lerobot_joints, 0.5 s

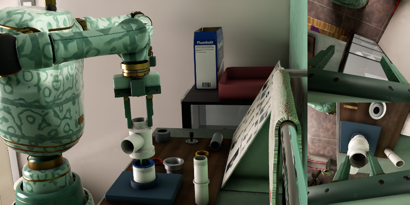R joints 122 75 -107 109 -120 111 -107, 445 -403 199, 0 0 -100, 97 24 0, 40. L joints 104 53 -96 135 123 -105 115, 364 191 153, 0 0 -100, 0 100 0, 110. Torso joints 269. Base. Camera 634 -1375 514, -15 95 -26, 99 14 -6
{"right_j1.pos": 121.5, "right_j2.pos": 75.3, "right_j3.pos": -107.3, "right_j4.pos": 109.1, "right_j5.pos": -119.9, "right_j6.pos": 110.9, "right_j7.pos": -106.9, "right_grip.pos": 36, "left_j1.pos": 104.2, "left_j2.pos": 52.9, "left_j3.pos": -95.5, "left_j4.pos": 135.3, "left_j5.pos": 122.6, "left_j6.pos": -104.6, "left_j7.pos": 115.3, "left_grip.pos": 100, "t1.pos": 269.5, "forward.pos": 0.0, "left.pos": 0.0, "turn_left.pos": 0.0}

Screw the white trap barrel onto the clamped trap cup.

{"right_j1.pos": 121.4, "right_j2.pos": 75.0, "right_j3.pos": -107.5, "right_j4.pos": 109.0, "right_j5.pos": -120.3, "right_j6.pos": 110.9, "right_j7.pos": -106.8, "right_grip.pos": 28, "left_j1.pos": 104.2, "left_j2.pos": 52.9, "left_j3.pos": -95.5, "left_j4.pos": 135.3, "left_j5.pos": 122.6, "left_j6.pos": -104.6, "left_j7.pos": 115.3, "left_grip.pos": 100, "t1.pos": 269.5, "forward.pos": 0.0, "left.pos": 0.0, "turn_left.pos": 0.0}
